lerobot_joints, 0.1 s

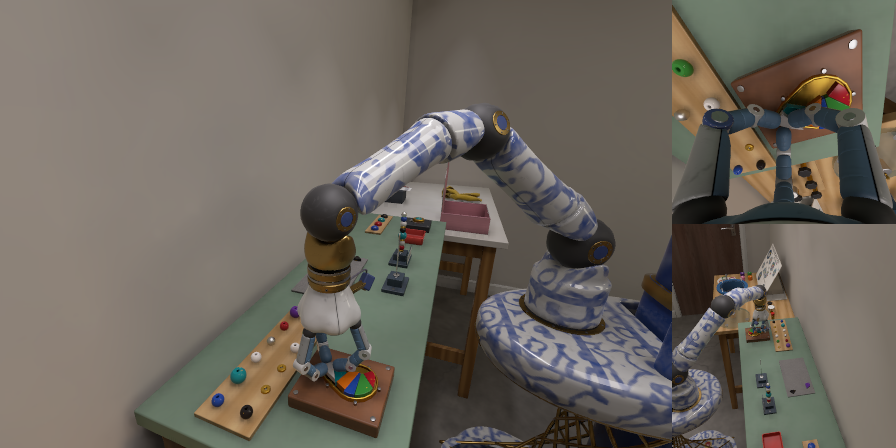R joints -18 45 33 75 -25 67 -70, 502 336 36, 0 0 -100, -54 84 0, 11, tips 0 -13 132, 12 7 132, -12 6 133. Torso joints 504. Base. Camera 397 710 405, 24 -92 -32, -97 -25 1
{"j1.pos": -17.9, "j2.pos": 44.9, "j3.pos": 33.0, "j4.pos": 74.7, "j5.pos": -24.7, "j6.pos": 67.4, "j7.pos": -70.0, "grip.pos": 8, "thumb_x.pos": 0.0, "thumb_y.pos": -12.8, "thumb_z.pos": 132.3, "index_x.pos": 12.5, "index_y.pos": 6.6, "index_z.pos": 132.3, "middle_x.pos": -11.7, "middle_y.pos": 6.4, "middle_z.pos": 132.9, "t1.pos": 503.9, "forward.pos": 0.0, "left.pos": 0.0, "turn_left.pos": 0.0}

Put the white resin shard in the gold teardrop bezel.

{"j1.pos": -17.9, "j2.pos": 45.1, "j3.pos": 33.0, "j4.pos": 74.7, "j5.pos": -24.7, "j6.pos": 67.2, "j7.pos": -70.0, "grip.pos": 0, "thumb_x.pos": 0.0, "thumb_y.pos": -11.9, "thumb_z.pos": 132.2, "index_x.pos": 8.4, "index_y.pos": 5.4, "index_z.pos": 130.2, "middle_x.pos": -7.4, "middle_y.pos": 5.4, "middle_z.pos": 130.3, "t1.pos": 503.9, "forward.pos": 0.1, "left.pos": 0.1, "turn_left.pos": 0.0}
